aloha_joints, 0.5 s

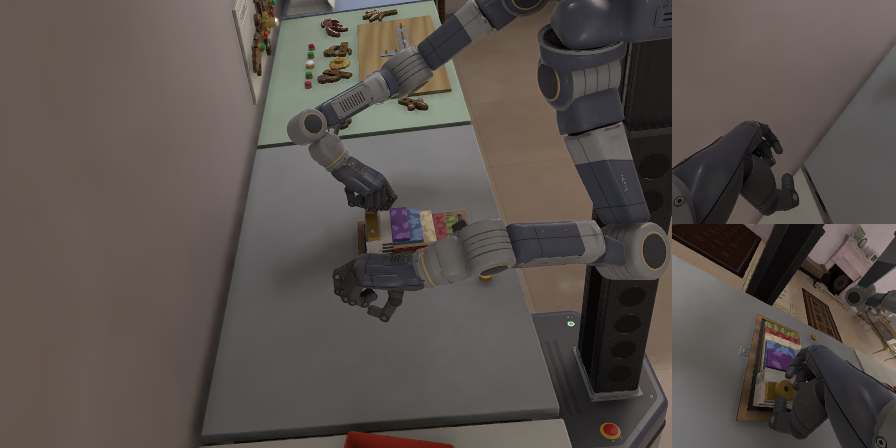R joints 0 58 -60 48 80 -105 -115, 441 6 66, 0 0 -100, -93 37 0, 16, tips 18 25 106, 17 69 107, 7 44 74, -10 40 66, -21 39 59. L joints -73 -33 110 104 71 -55 -52, 468 437 192, 53 10 -84, -82 29 -49, 18, tips 17 -24 107, 17 -70 108, 6 -44 74, -10 -40 66, -21 -39 60. Torso joints 620. Base. Camera 390 1211 944, 9 -80 -60, -99 -1 -14
[-1.280, -0.571, 1.925, 1.817, 1.232, -0.951, -0.902, 0.19, 0.017, -0.024, 0.107, 0.017, -0.070, 0.108, 0.006, -0.044, 0.074, -0.010, -0.040, 0.066, -0.021, -0.039, 0.060, -0.001, 1.010, -1.039, 0.835, 1.401, -1.827, -2.005, 0.17, 0.018, 0.025, 0.106, 0.017, 0.069, 0.107, 0.007, 0.044, 0.074, -0.010, 0.040, 0.066, -0.021, 0.039, 0.059, 0.620, 0.000, 0.000, 0.000]

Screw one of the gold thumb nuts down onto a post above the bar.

[-1.281, -0.571, 1.926, 1.816, 1.232, -0.951, -0.903, 0.19, 0.017, -0.024, 0.107, 0.017, -0.069, 0.107, 0.006, -0.044, 0.074, -0.010, -0.040, 0.066, -0.021, -0.039, 0.059, -0.009, 1.013, -1.040, 0.819, 1.399, -1.828, -2.018, 0.10, 0.018, 0.028, 0.106, 0.018, 0.063, 0.107, 0.007, 0.044, 0.073, -0.010, 0.040, 0.066, -0.021, 0.039, 0.059, 0.619, 0.000, 0.000, 0.000]
